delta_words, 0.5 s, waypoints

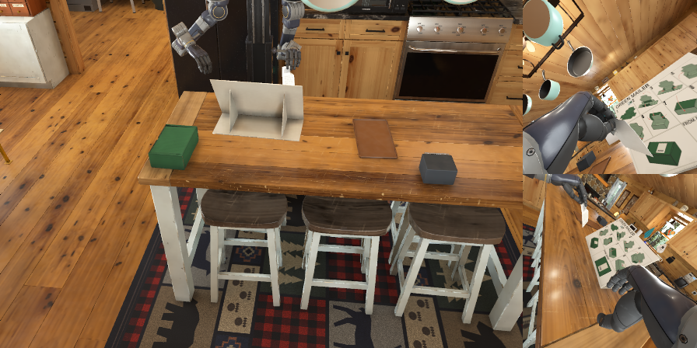R -306 1002 2132, 18 97 -19, 67 -26 -70, 52, tips 14 14 125, 21 80 126, 4 80 126, -13 81 122, -28 83 109. L 123 961 2056, -7 50 -86, 4 87 50, 0, tips 16 -50 122, 22 -55 126, 4 -46 123, -12 -43 119, -28 -49 109. Base. Camera 1170, -1 62 78, 100 2 0

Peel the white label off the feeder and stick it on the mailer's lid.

R right 2 open 1t500500500i500500500m500500500r500500500l500501500 L right 2t503470482i496533480m500503499r500500500l500500500 B501484510
